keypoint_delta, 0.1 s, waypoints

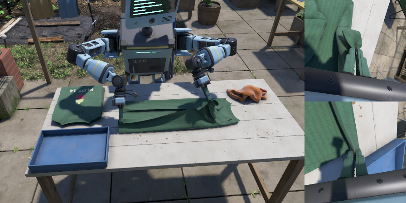R -170 933 1007, 3 83 -56, 6 -56 -82, 5. L 311 841 1081, 42 76 -50, 13 -59 -79, 5. Base. Camera 1798, 0 63 78, 100 0 0

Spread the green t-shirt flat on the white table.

R499513524499492485499483481 L498522537503495496498502500 B500500500
